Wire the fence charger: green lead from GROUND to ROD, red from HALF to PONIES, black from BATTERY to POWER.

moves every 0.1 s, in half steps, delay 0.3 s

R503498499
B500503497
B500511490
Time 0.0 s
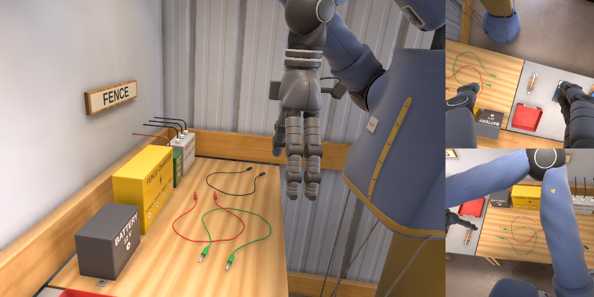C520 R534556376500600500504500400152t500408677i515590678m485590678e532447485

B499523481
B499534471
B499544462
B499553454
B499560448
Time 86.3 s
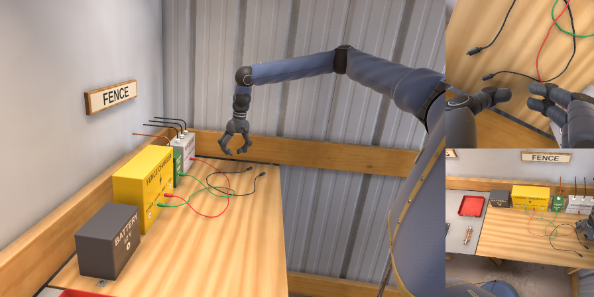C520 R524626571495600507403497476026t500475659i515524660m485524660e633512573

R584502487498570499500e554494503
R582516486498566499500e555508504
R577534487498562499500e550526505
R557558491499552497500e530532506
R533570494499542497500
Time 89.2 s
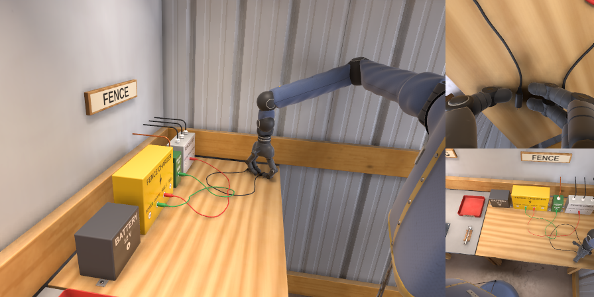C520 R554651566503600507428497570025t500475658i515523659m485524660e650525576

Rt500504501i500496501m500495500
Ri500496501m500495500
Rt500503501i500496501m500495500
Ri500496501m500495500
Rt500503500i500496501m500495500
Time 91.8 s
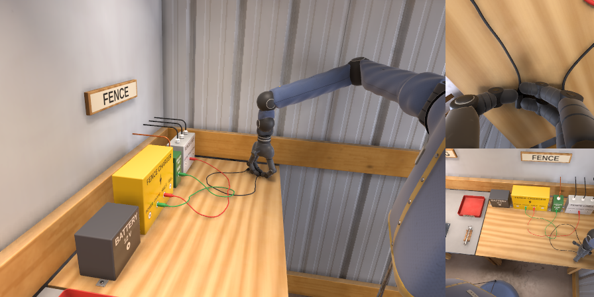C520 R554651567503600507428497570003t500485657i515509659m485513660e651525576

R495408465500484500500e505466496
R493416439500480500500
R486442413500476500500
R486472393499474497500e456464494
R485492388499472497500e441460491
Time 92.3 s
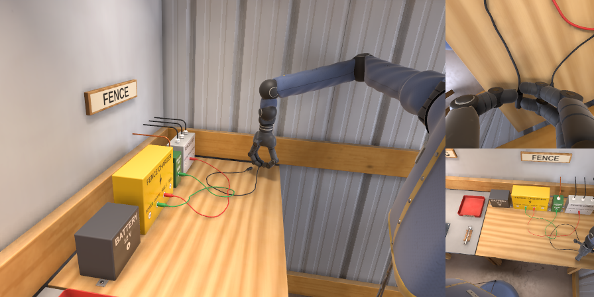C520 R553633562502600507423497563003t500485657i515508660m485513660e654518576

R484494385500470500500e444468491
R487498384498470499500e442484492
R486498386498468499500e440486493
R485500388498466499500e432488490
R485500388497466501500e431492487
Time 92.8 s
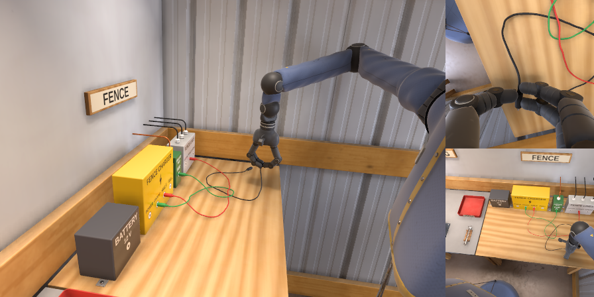C520 R549628536500600508410497543003t500485657i515508660m485513660e639509573

R485498388497466501500e428488482
R486496389497464501500
R487498392500464500500
R485498391500464500500e413492472
R485498391498462499500e412490466
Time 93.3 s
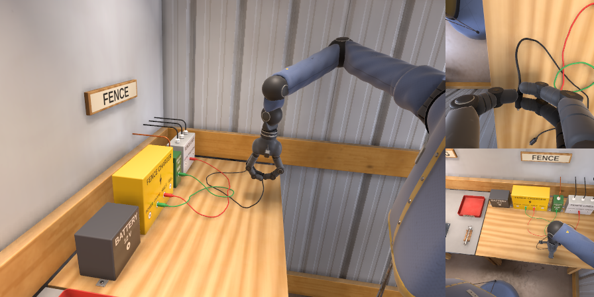C520 R545628507498600507401497514003t500485657i515508660m485513660e618505568

R485498391498462499500e413492465
R487498392497462501500e414494459
R487498392497462501500e413492453
R488500393498462499500
R485498391500462500500
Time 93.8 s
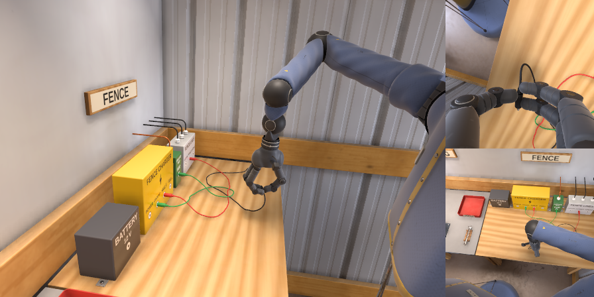C520 R541629479496600507402498480003t500485657i515508660m485513660e592501557

R482498391500462500500
R479498396497462501500e420500436
R467498400497462501500e426496438
R449498407497462501500
R427496426500464500500
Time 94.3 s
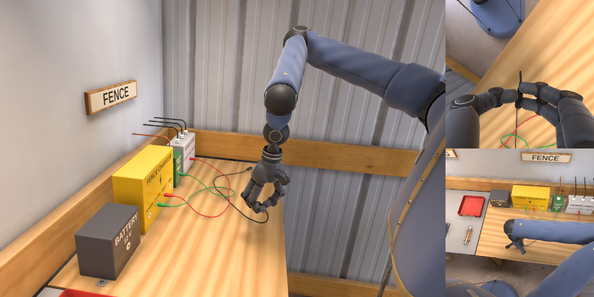C520 R537629451495600505415498448003t500485657i515508660m485513660e566499540

R413498443500464500500
R401496457500464500500e462504460
R397496463499464502500e469502464
R396494468499466502500e470502465
R394494467499468502500e468504461
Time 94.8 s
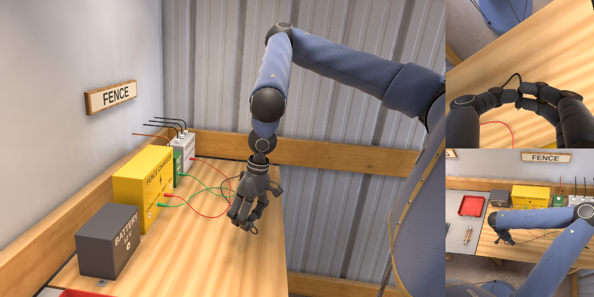C520 R520629432494600502437498422003t500485657i515508660m485513660e550499523

R392494467499470502500e466504455
R393496466499470502500t500523484i500480487m500480488e465504452
R393496466501472503500e464504449
R394498467501474503500e462508442
R393502468501476503500t500524483i500479487m500479488e461510437
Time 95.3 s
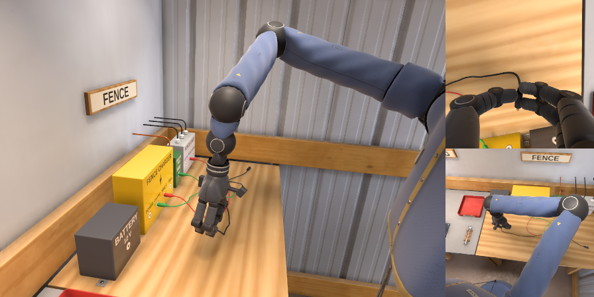C520 R492628423495600500462498407002t500485658i515507660m485512660e541499511

R394510471501478503500e461516437
R406530477501482503500e462536445
R424548484501486503500e467556460
R448554494501492503500t500525482m500478487e475558476
R470546501
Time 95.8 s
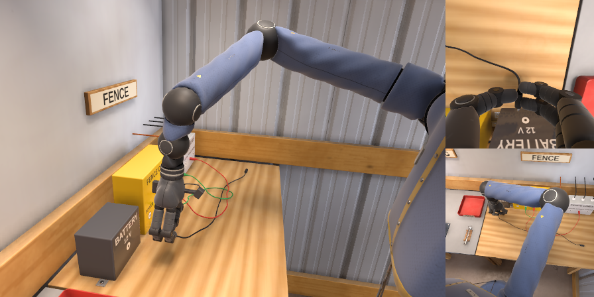C520 R464630415495600498484498401002t500485659i515507661m485512660e531502494

R486526503
R496508499i500478485m500478486
hold
hold
hold
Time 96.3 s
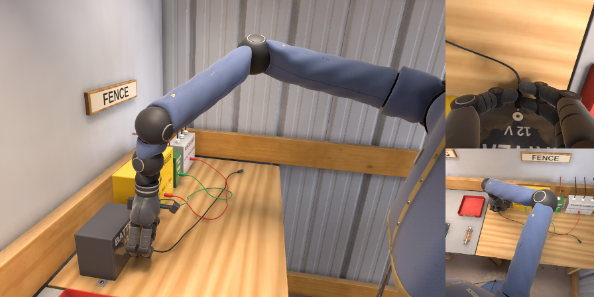C520 R454641415495600498489497401002t500485659i515507661m485512661e527511490

hold
hold
R501498498
hold
R501500498
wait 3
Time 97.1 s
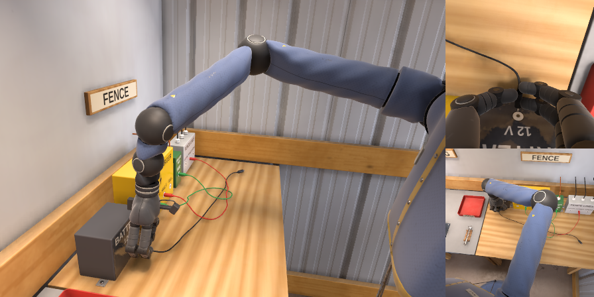C520 R454641415494600498489497401002t500485659i515507661m485512661e527511490

hold
hold
hold
hold
hold
hold
hold
hold
hold
hold
hold
hold
hold
hold
hold
hold
hold
hold
hold
hold
hold
hold
hold
hold
hold
hold
Rt500525483i500479486m500479487
Rt500522485i500482488m500481489
Rt500519487i500483489m500483490
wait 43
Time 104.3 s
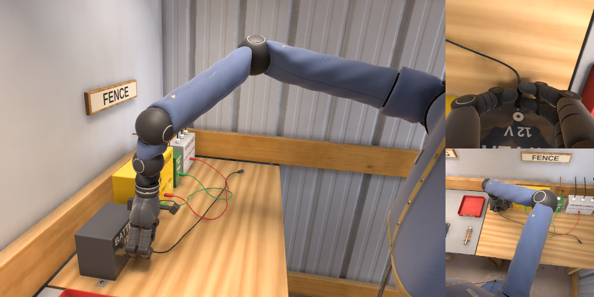C520 R454641415494600498489497401002t500485660i515507661m485512661e527511491

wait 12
R495494497499502497500
R491492496
R488494497499502497500
R488496497499502497500
R487496498
R488496499
R493498500t500522485i500481488m500481489
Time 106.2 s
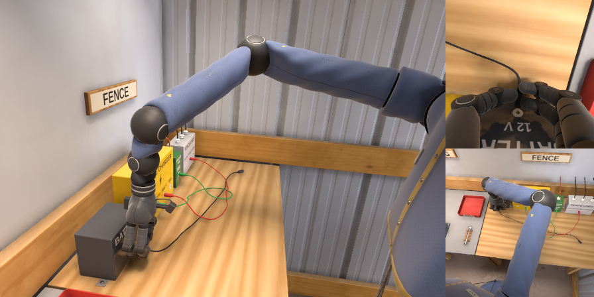C520 R451640414496600498487497401002t500485660i515507661m485512661e526512489

Rt500524483i500479486m500479487
Rt500526481i500478485m500477486
Ri500478484
hold
R492498497i500477484
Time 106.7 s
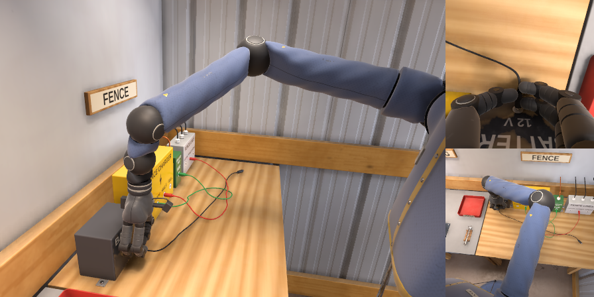C520 R450640414496600498487497401002t500485660i515508662m485512661e526512488

R488496497
R484496499
R483496500
R483496500
R483496500
R478496500
R474496502
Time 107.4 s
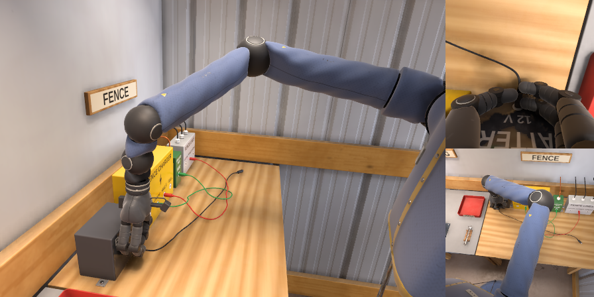C520 R449640414497600498487497401002t500485660i515507662m485511661e525512487

hold
R499500497500500500500
hold
hold
hold
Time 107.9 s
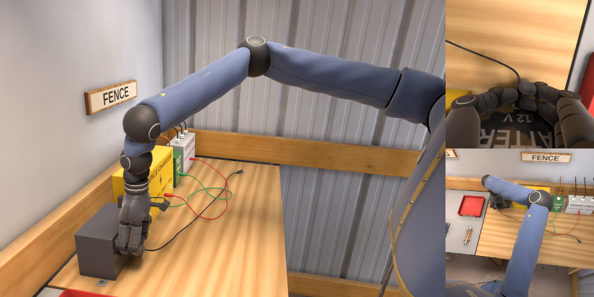C520 R449640414497600498487497401002t500485660i515507662m485511662e525513486

hold
hold
R501498498
hold
hold
hold
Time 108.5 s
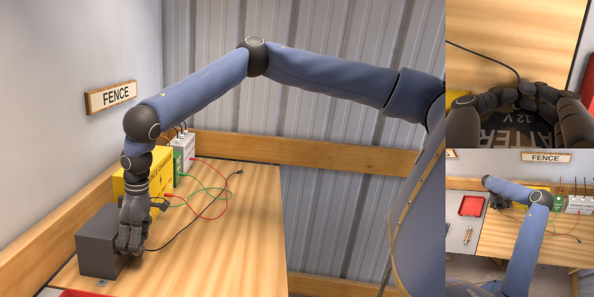C520 R449640414497600497487497401002t500485660i515507662m485511662e525512487

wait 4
Rm500477485
Rt500523483i500481486m500481487
R501498498501500503500t500510492i500496493m500494493
Rt500495498i500511498m500508498
Rt500490499i500516499m500512499
Rt500488501i500516500m500512500
Rt500493501i500509501m500507501
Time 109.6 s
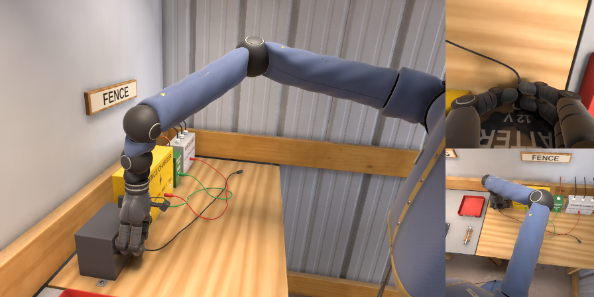C520 R449640415496600498487497401003t500485659i515509660m485513661e525512488

Rt500498500i500502500m500502500
hold
Rt500501500
hold
R504496498
R507496497
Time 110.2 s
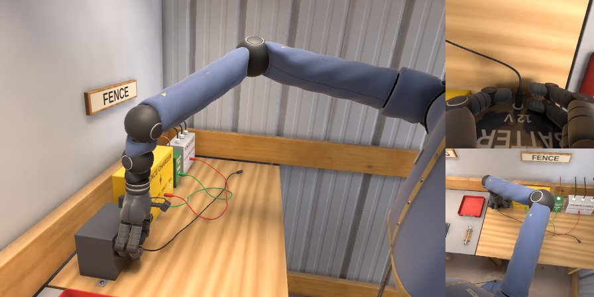C520 R449640415496600497487497401026t500475659i515524660m485524660e525512488

hold
hold
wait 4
R501498496
hold
hold
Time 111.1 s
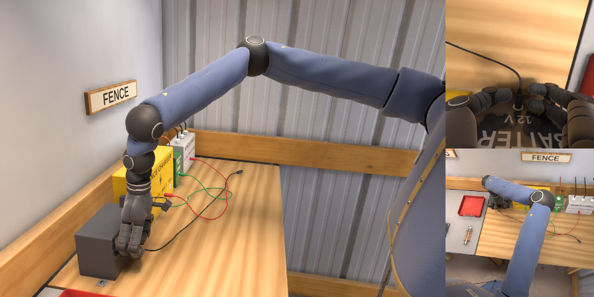C520 R450639415496600497487497401026t500475659i515524660m485524660e526512488

hold
R507480497t500499500i500501500m500501500
R514462500
R526444515500502500500
R537440535500506500500
